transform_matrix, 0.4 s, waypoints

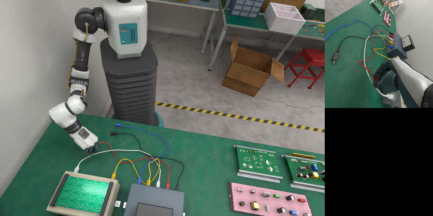R 482 -273 94, 9 -14 -99, 64 77 -5, 8, tips 17 36 124, 24 60 126, 6 58 126, -10 42 59, -21 41 54. Base. Camera 894 -105 870, -58 23 -78, 28 96 8
matrix: -0.763 0.639 0.093 0.482 0.626 0.767 -0.141 -0.273 -0.162 -0.049 -0.986 0.094; gripper: 0.008; thumb: 0.017 0.036 0.124; index: 0.024 0.060 0.126; middle: 0.006 0.058 0.126; ring: -0.010 0.042 0.059; little: -0.021 0.041 0.054
base: 0.000 0.000 0.000

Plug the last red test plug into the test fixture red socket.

matrix: -0.921 0.374 0.108 0.501 0.365 0.927 -0.092 -0.275 -0.135 -0.045 -0.990 0.094; gripper: 0.000; thumb: 0.018 0.047 0.121; index: 0.023 0.054 0.124; middle: 0.006 0.052 0.123; ring: -0.010 0.043 0.056; little: -0.022 0.041 0.051
